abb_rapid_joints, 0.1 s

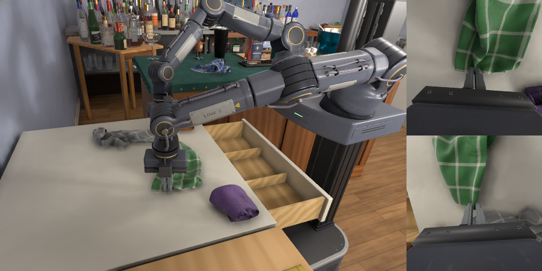R joints 9 69 17 66 -36 50 -68, 601 -138 825, 0 16 -99, 100 -1 0, 7. L joints 4 90 30 28 -48 71 -95, 673 109 797, -3 -10 -99, -93 37 0, 3. Torso joints 584. Base. Camera 837 680 1301, -37 -79 -49, -91 41 4
T_ROB_R: MoveAbsJ [9.3,69.4,17.1,66.2,-36.0,50.4,-68.3], vmax, fine, tool0;
T_ROB_R: g_MoveTo 7.2;
T_ROB_L: MoveAbsJ [4.2,90.4,29.8,27.7,-47.7,70.9,-95.3], vmax, fine, tool0;
T_ROB_L: g_MoveTo 2.7;
Set_torso [583.9];
Set_base [0.0,0.0,0.0];

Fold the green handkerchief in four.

T_ROB_R: MoveAbsJ [9.0,68.6,16.9,66.4,-35.5,50.6,-66.8], vmax, fine, tool0;
T_ROB_R: g_MoveTo 4.6;
T_ROB_L: MoveAbsJ [5.4,86.6,29.7,33.1,-47.1,70.1,-91.8], vmax, fine, tool0;
T_ROB_L: g_MoveTo 0.6;
Set_base [-0.1,0.0,0.0];
